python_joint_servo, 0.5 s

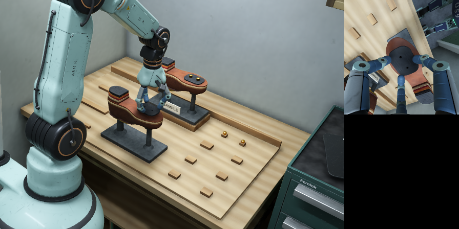R joints 2 1 122 1 49 -123, 352 -13 209, -2 1 -100, -50 87 1, 54, tips 0 -34 146, 32 18 146, -31 16 146. Torso joints 256. Base. Camera -554 -706 962, 69 45 -57, 59 -80 7
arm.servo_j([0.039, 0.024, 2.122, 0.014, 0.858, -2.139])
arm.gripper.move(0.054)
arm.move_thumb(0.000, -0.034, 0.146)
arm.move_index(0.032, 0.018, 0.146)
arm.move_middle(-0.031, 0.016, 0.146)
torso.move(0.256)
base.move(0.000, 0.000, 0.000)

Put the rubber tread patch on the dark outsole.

arm.servo_j([0.038, 0.047, 2.137, 0.012, 0.821, -2.137])
arm.gripper.move(0.040)
arm.move_thumb(0.000, -0.030, 0.145)
arm.move_index(0.024, 0.014, 0.145)
arm.move_middle(-0.025, 0.014, 0.145)
